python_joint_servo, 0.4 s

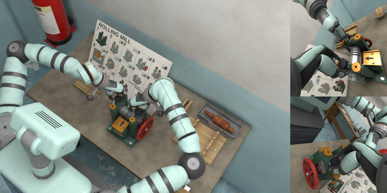R joints 94 52 -63 91 155 -95 -30, 468 -58 206, -1 0 -100, -47 89 1, 22, tips 12 15 104, 12 64 105, 6 36 62. L joints 105 63 -76 119 101 -66 56, 469 46 207, 0 0 -100, -67 74 0, 23, tips 13 -14 105, 13 -64 106, 5 -36 62. Torso joints 200. Base. Camera 16 -444 1335, 40 31 -86, 60 -80 -1
right.servo_j([1.644, 0.906, -1.101, 1.593, 2.699, -1.650, -0.516])
right.gripper.move(0.022)
right.move_thumb(0.012, 0.015, 0.104)
right.move_index(0.012, 0.064, 0.105)
right.move_middle(0.006, 0.036, 0.062)
left.servo_j([1.831, 1.103, -1.323, 2.083, 1.766, -1.145, 0.979])
left.gripper.move(0.023)
left.move_thumb(0.013, -0.014, 0.105)
left.move_index(0.013, -0.064, 0.106)
left.move_middle(0.005, -0.036, 0.062)
torso.move(0.200)
base.move(0.000, 0.000, 0.000)

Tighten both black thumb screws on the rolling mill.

right.servo_j([1.644, 0.906, -1.101, 1.594, 2.697, -1.648, -0.515])
right.gripper.move(0.017)
right.move_thumb(0.012, 0.019, 0.104)
right.move_index(0.012, 0.059, 0.105)
right.move_middle(0.006, 0.037, 0.062)
left.servo_j([1.830, 1.103, -1.323, 2.082, 1.767, -1.144, 0.976])
left.gripper.move(0.016)
left.move_thumb(0.013, -0.019, 0.105)
left.move_index(0.013, -0.058, 0.106)
